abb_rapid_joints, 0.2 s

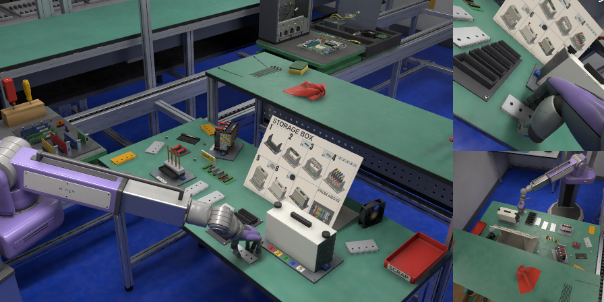R joints 64 77 172 33 -54 -61, 444 -588 14, 0 0 -100, 95 -30 1, 28, tips 15 22 121, 21 65 123, 4 67 123, -12 80 121, -27 77 107. Torso joints 662. Base. Camera -650 -1228 1165, 72 47 -52, 55 -84 0
MoveAbsJ [63.6,76.9,171.8,32.7,-53.9,-60.6], vmax, fine, tool0;
g_MoveTo 28.5;
Set_thumb [15.3,22.4,121.1];
Set_index [21.0,65.0,123.1];
Set_middle [3.8,66.8,122.6];
Set_ring [-12.4,80.1,121.3];
Set_little [-27.2,76.8,107.3];
Set_torso [661.6];
Set_base [0.0,0.0,0.0];

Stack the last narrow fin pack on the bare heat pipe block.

MoveAbsJ [63.6,76.7,171.9,33.0,-53.7,-60.9], vmax, fine, tool0;
g_MoveTo 13.3;
Set_thumb [15.3,27.6,120.2];
Set_index [20.5,58.5,121.7];
Set_middle [3.9,65.3,122.3];
Set_ring [-12.7,82.3,121.4];
Set_little [-27.0,77.5,106.9];
Set_base [-0.1,0.0,0.0];
